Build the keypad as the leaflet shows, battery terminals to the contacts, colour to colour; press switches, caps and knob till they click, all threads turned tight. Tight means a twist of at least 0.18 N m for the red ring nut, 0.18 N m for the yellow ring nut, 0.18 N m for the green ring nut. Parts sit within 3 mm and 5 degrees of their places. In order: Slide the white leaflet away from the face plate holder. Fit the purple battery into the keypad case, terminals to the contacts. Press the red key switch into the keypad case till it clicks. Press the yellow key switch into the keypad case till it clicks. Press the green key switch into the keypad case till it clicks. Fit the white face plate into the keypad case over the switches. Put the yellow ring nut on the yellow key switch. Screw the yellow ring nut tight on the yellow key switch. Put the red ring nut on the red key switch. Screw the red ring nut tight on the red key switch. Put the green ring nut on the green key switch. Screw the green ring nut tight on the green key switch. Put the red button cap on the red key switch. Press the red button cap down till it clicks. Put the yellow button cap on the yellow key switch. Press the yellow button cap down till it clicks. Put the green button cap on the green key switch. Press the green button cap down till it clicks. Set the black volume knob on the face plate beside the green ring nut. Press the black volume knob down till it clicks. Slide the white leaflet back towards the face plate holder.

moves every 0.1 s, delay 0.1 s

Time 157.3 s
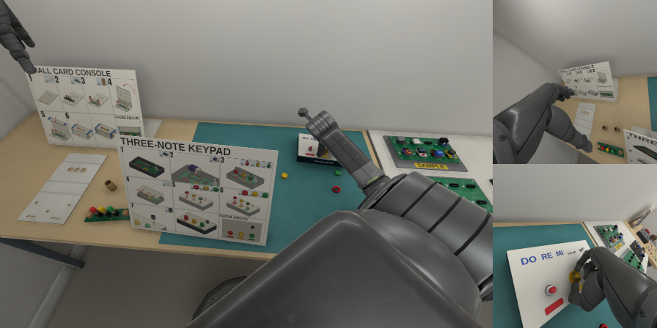C552 R578648383500600500587500549011t512529607i518564608m507545562r490543556l478542551e592607300 L402541351500600500558500418096t515512623i521394624m504394625r487393622l472396602e407546274 E465552

R499499499500513500500t510525485
R500499498500509500500
R500499498500509500500
R500498499500499500500
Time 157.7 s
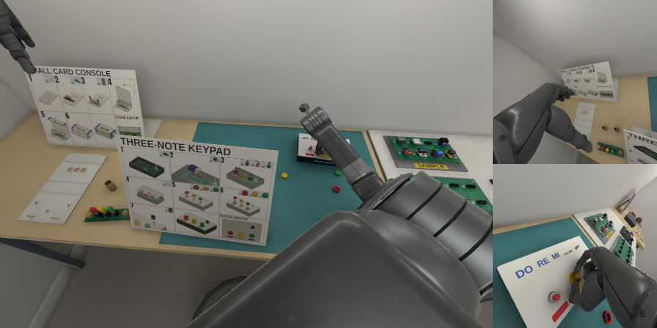C552 R578648383500600501596499528010t512529607i519564608m507545562r490543556l478542551e586610304 L402541350500600500558500418096t515512623i521394624m504394625r487393622l472396602e407546274 E465552

hold
hold
hold
Rt510525484
R499499499500500500500t508519491i503482490
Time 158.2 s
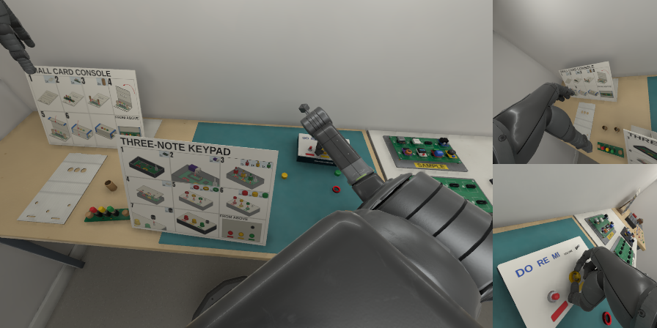C552 R578648383500600501595499531011t513529607i519564608m507545562r490543556l478542551e587610303 L402541350500600500558500418096t515512623i521394624m504394625r487393622l472396602e407546274 E465552

R500499499500499500500t502506498i500494498
R500499498500498500500t499500500i501500500
R500499498500497500500t499499500i501501500
R500498498500497500500t499498500i501502500
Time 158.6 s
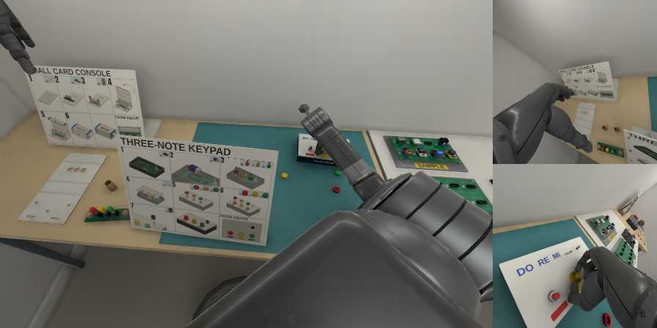C552 R578648383500600501594499534012t514528607i518565609m507545562r490543556l478542551e587609303 L402541350500600500558500418096t515512623i521394624m504394625r487393622l472396602e408546274 E465552

R500498499500497500500t499497500i500503500
R500497499t499495500i500504500
Rt500497499m500499502r500499501l500499501
Rt502499499i499502499m500499506r500499502
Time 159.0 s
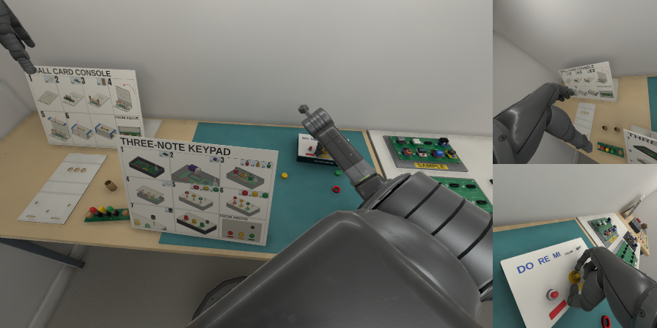C552 R578648383500600501593500537018t513524607i518569609m507545562r490543556l478542551e588609302 L402541350500600500558500418096t515512623i521394624m504394625r487393622l472396602e407546274 E465552

Rt503501499i499500499r500498506l501498505
Rt503501500m500500506r500499504l501499504
R500496499t502497500i499503500m500500506r500497504l501499506
R500488499r500499505
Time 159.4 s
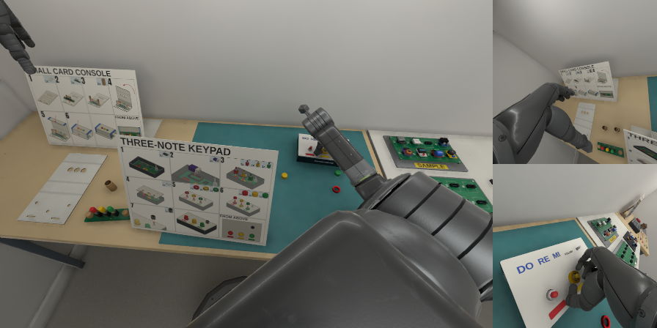C552 R578648383500600501593499537018t515524606i517570608m507544569r490541561l478540555e588609302 L402541350500600500558500418096t515512623i521394624m504394625r487393622l472396602e407546274 E465552

R500480498500498500500m500500503l501499503
R500479494500492500500l500500502
R500485490500485500500l500500501
R501492487500481500500r500500501
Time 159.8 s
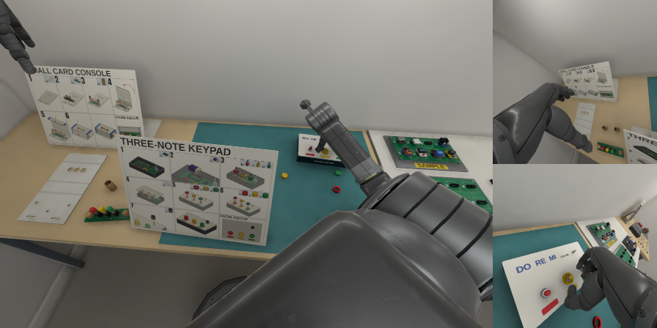C552 R578641382500600500590499544022t516521606i517573608m507544574r490540565l479539559e591607302 L402541350500600500558500418096t515512623i521394624m504394625r487393622l472396602e408546274 E465552

R502497485500481500500e523490477
R502500484500481500500e523489476
R501501484500481500500
R501501484500480500500
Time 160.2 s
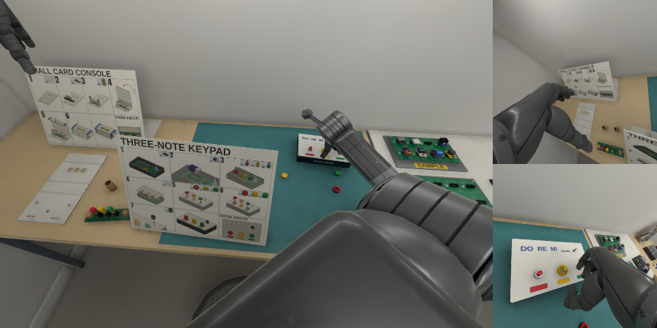C552 R579641376500600500574499567022t516521606i517573608m507544574r490540566l479539559e600604293 L402541350500600500558500418096t515512623i521394624m504394625r487393622l472396602e407546274 E465552

R501501485500480500500
R502502485500481500500
R502502485500481500500
R501502485500481500500
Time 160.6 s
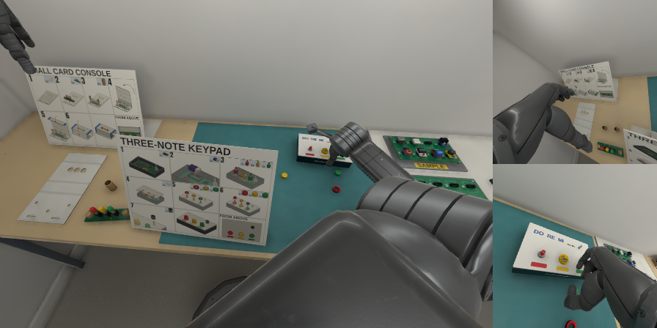C552 R580642370500600500552499586022t516521606i517573608m507544574r490540566l479539559e607599282 L402541350500600500558500418096t515512623i521394624m504394625r487393622l472396602e407546274 E465552

R501502485500481500500e514484477
R502503485500481500500e514482478
R501503485500481500500e513481480
R501503485500481500500
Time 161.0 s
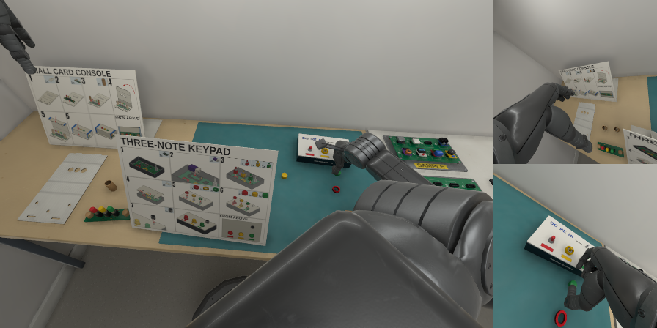C552 R581643364500600500525500597022t516521606i517573608m507544574r490540566l479539559e613593272 L402541351500600500558500418096t515512623i521394624m504394625r487393622l472396602e407546274 E465552

R501502485500481500500e507487480
R501503485500481500500e501496478
R501503486500481500500e499500479
R502504486500481500500e498500481
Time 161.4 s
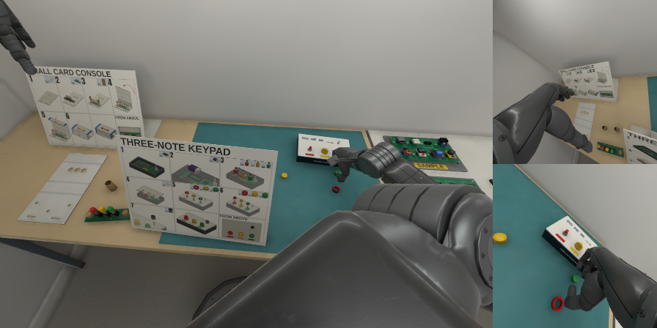C552 R581645359500600500501500600022t516521606i517573608m507544574r490540566l479539559e615588264 L402541351500600500558500418096t515512623i521394624m504394625r487393622l472396602e407546274 E465552

R502504486500480500500e498499484
R501504486500480500500e498499486
R501505486500480500500e498501489
R501507487500481499500e497503491
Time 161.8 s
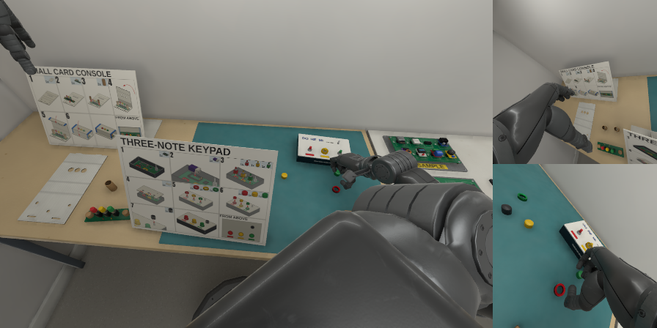C552 R582647353500600501470500595022t516521606i517573608m507544574r490540566l479539559e615588257 L402541351500600500558500418096t515512623i521394624m504394625r487393622l472396602e407546274 E465552

R501507488500481499500e495506493
R500507491500483500500e493509496
R500506494500487500500e493511499
R499505497500491500500e494510501
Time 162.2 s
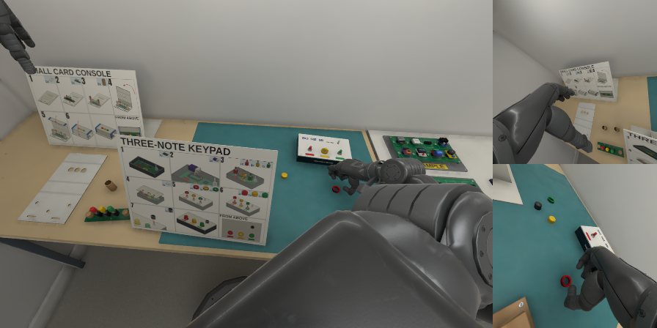C552 R583650349500600501448499586022t516521606i517573608m507544574r490540566l479539559e612590254 L402540351500600500558500418096t515512623i521394624m504394625r487393622l472396602e407546274 E465552

R499503499500494500500e495508501
hold
hold
hold
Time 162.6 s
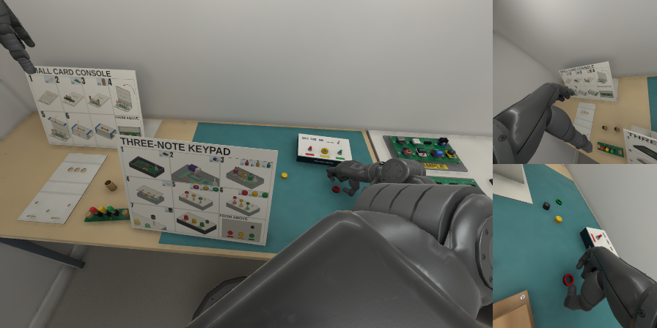C552 R583652348500600501441499580022t516521606i517573608m507544574r490540566l479539559e610593254 L402540351500600500558500418096t515512623i521394624m504394625r487393622l472396602e407546274 E465552

hold
hold
R499499500
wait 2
R499505500
R500512499
R500514499
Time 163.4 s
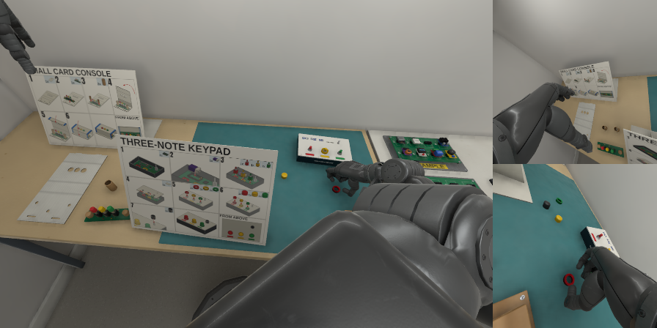C552 R583653348500600501441499581022t516521606i517573608m507544574r490540566l479539559e610594254 L402541351500600500558500418096t515512623i521394624m504394625r487393622l472396602e407546274 E465552

R499513499
R499509500
R499505500
hold
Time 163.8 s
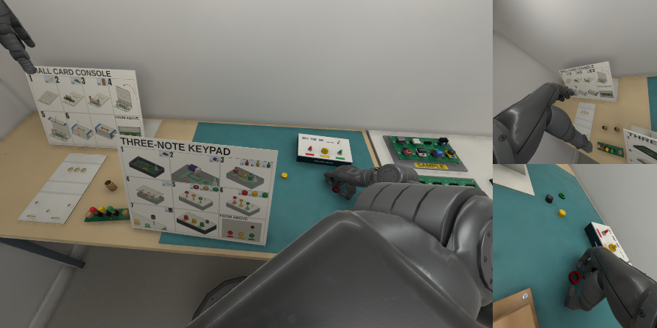C552 R583658348500600501441499580022t516521606i517572608m507544574r490540566l479539559e609596254 L402541351500600500558500418096t515512623i521394624m504394625r487393622l472396602e407546274 E465552

hold
Rt500503500i500498500
Rt501505500i501495500
hold
Ri501496501
R499500499i500496501
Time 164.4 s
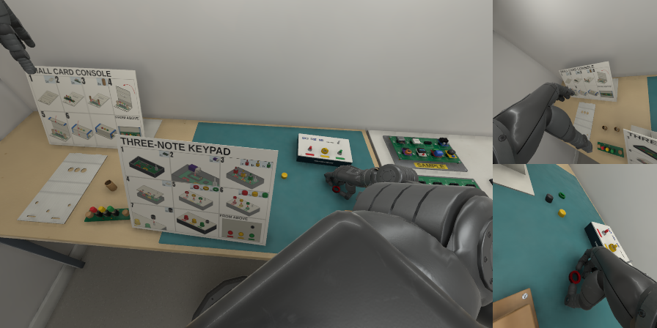C552 R583658348500600501441499581017t517524606i517568607m507544574r490540566l479539559e609596255 L402541351500600500558500418096t515512623i521394624m504394625r487393622l472396602e407546274 E465552

Rt500502500i500495500
Rt500503500i500495500
Rt500501500i500499500
R500500499t500501499i500498499r500500499
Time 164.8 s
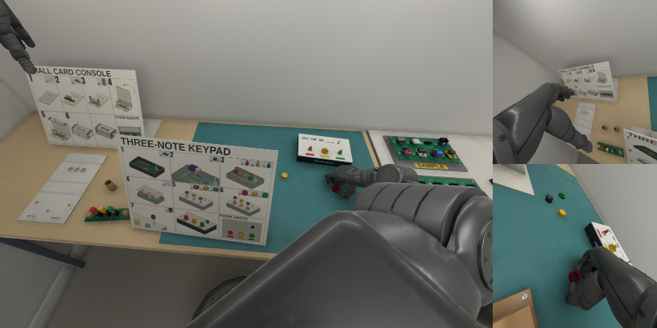C552 R583658348500600501441499581013t517526607i518565608m507544574r490540566l479539559e609596255 L402541351500600500558500418096t515512623i521394624m504394625r487393622l472396602e407546274 E465552

Rt500503498i500497498m500500497r500500497l500500497
Rl501500497
Ri501496499m500500497r500500497
Rm500500497r500500497l501501498
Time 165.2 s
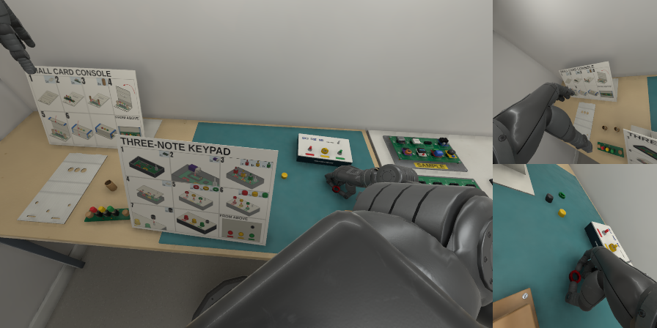C552 R583659348500600501441499581012t517528606i518565607m507544571r490540564l479539557e609596255 L402541351500600500558500418096t515512623i521394624m504394625r487393622l472396602e407546274 E465552

Rm500500497l500500498
Rm500500497r500500497l500500498
Rm500500497l500500498
R499496499
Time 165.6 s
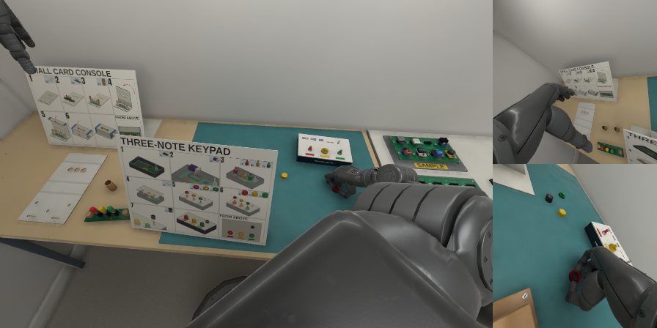C552 R583659348500600501441499581011t517528606i518565607m507544568r490540561l479540555e609596255 L402541351500600500558500418096t515512623i521394624m504394625r487393622l472396602e407546274 E465552

R499492499m500501497r500501498l500501498
R499489500
R499488501
R497486505500502500500t501502500r499502499
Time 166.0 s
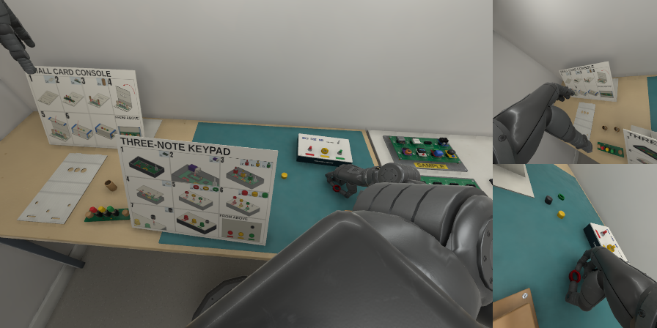C552 R583656348500600501441499581012t517528606i518565607m507545564r490540558l479541553e609595254 L402541351500600500558500418096t515512623i521394624m504394625r487393622l472396602e407546274 E465552

R494482511499506500500
R487480525499511500500
R481480538500516500500
R478482544501518499500
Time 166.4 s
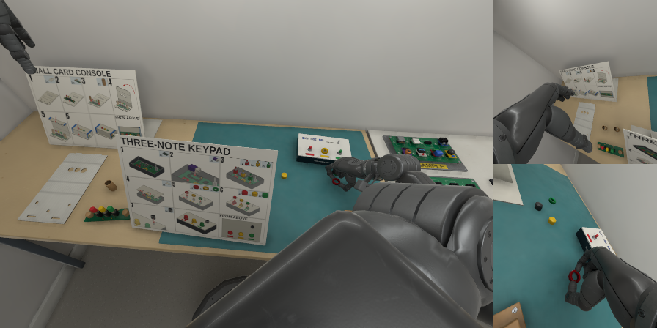C552 R580650353500600500448500585012t518528607i518565607m507545564r490542557l478541552e610595259 L402540351500600500558500418096t515512623i521394624m504394625r487393622l472396602e407546275 E465552

R477483546501518499500
R477483546500518500500
R478485545500518500500
R481490538501516500500
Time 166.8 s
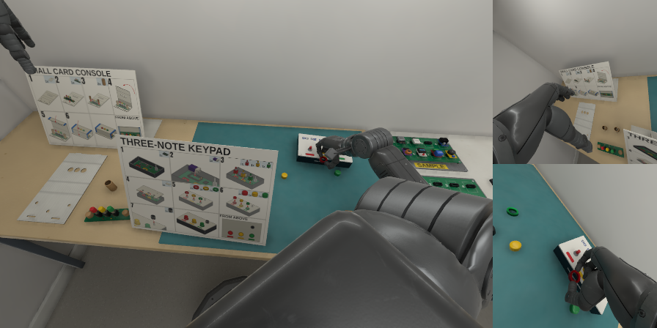C552 R571643372501600500471500596012t518528607i518565607m507545564r490542557l478541552e605602277 L402541351499600500558500418096t515512623i521394624m504394625r487393622l472396602e407546274 E465552

R485496529501513500500
R490503518500509500500
R495507509500505500500
R498505502501502500500
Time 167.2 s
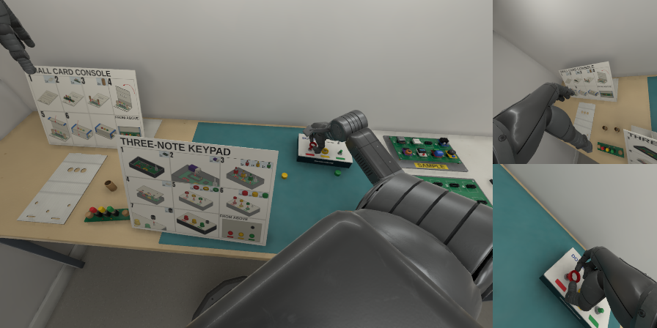C552 R565641385501600500490500600012t518528607i518565607m507545564r490542557l478541552e599606290 L402541350500600500558500418096t515512623i521394624m504394625r487393622l472396602e407546274 E465552

R499501499501501500500
hold
hold
hold
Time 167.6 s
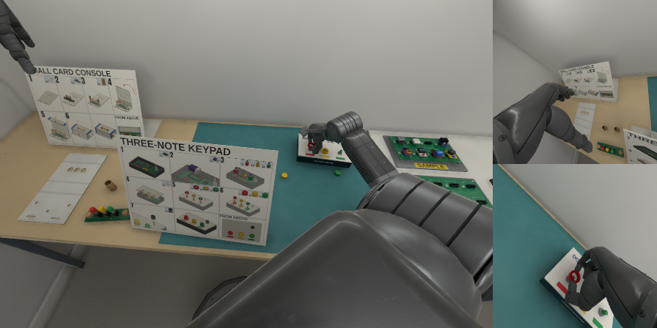C552 R565643386501600500493500600012t518528607i518565607m507545564r490542557l478541552e597607291 L402541350500600500558500418096t515512623i521394624m504394625r487393622l472396602e407546274 E465552

hold
hold
R500498498
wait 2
R500499499
hold
R500500500
R500502500
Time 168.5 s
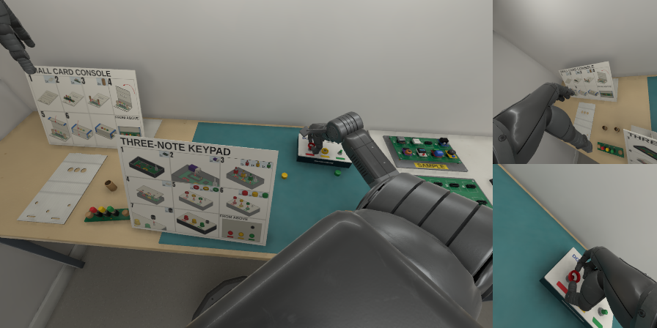C552 R565643386501600500493500600012t518528607i518565607m507545564r490542557l478541552e597607290 L402541350500600500558500418096t515512623i521394624m504394625r487393622l472396602e407546274 E465552

R500504500
R500504499
R500504499
R500504499
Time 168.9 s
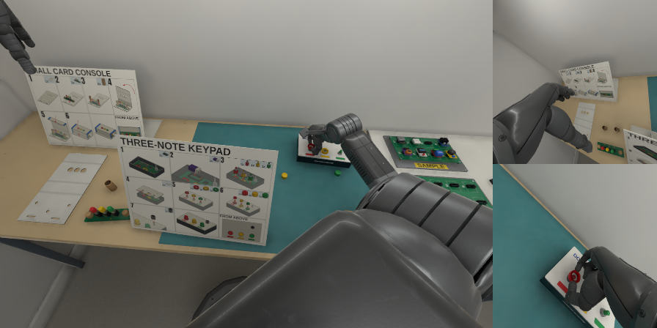C552 R565645386501600500493500600012t518528607i518565607m507545564r490542557l478541552e597607290 L402541350500600500558500418096t515512623i521394624m504394625r487393622l472396602e407546274 E465552

R500504499
R499504499
R499504499
R499504499
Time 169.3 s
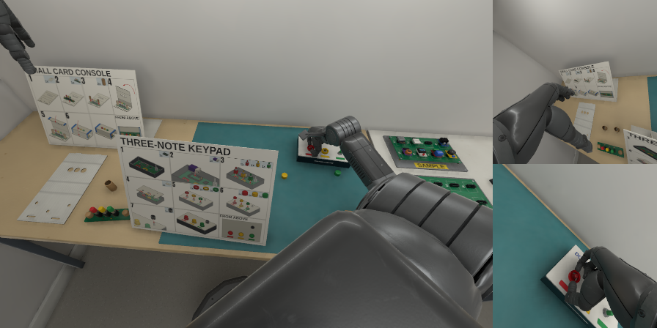C552 R565647386501600500493500600012t518528607i518565607m507545564r490542557l478541552e596608290 L402541350500600500558500418096t515512623i521394624m504394625r487393622l472396602e407546274 E465552

R500499499
R500498499
hold
Rt499503498
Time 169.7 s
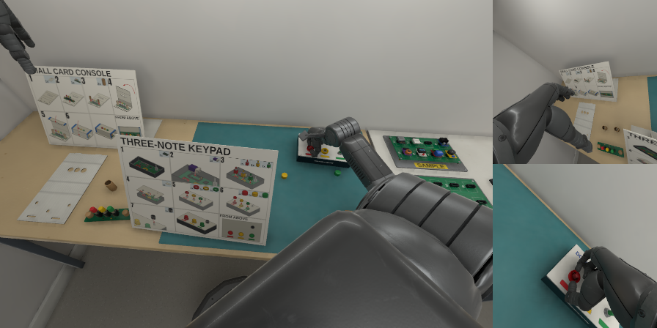C552 R565648387501600501493500600012t518528607i518564607m507545564r490542557l478541552e596608290 L402541351500600500558500418096t515512623i521394624m504394625r487393622l472396602e407546274 E465552

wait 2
R499498499500501500500
R499498500500508501500t500505497i501494498
R499499500500517501500t500506497i501493498l500501499
R499499499500532500500m500500499r500501499
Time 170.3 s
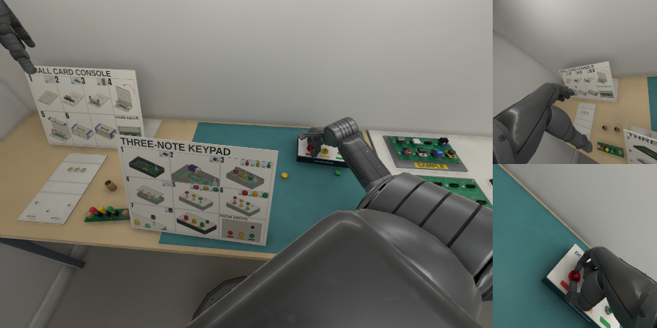C552 R565648386500600500501500600011t517528606i518564607m507545564r490542557l478541552e595609290 L402541351500600500558500418096t515512623i521394624m504394625r487393622l472396602e407546274 E465552

R499499499500547500500
R499499499500554500500i501493497
R498499499500555500500
R499499499500555499500
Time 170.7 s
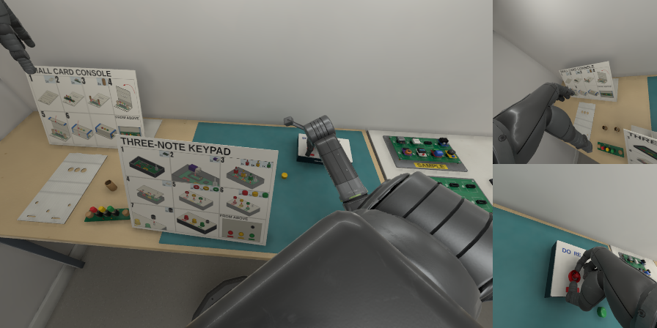C552 R565648386499600500561500579011t517528606i518564608m507545563r490543557l478542551e579619293 L402541351500600500558500418096t515512623i521394624m504394625r487393622l472396602e408546274 E465552

R499499499500554499500e450502533
R499499500500547499500
R499498500500537500500
R499498499500521500500
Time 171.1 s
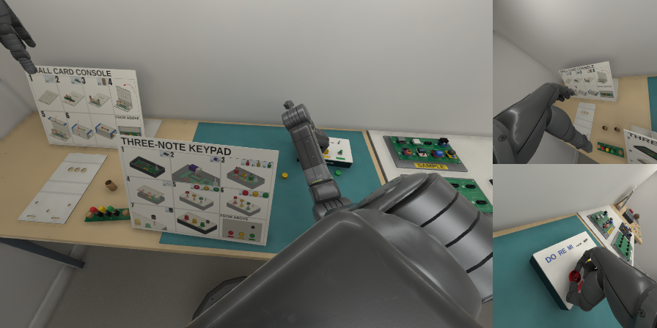C552 R565648386500600500597500526011t516529606i518564608m507545563r490543557l478542551e559621305 L402541351500600500558500418096t515512623i521394624m504394625r487393622l472396602e408546274 E465552

hold
hold
hold
R500499500500497500500t502505498i501494498
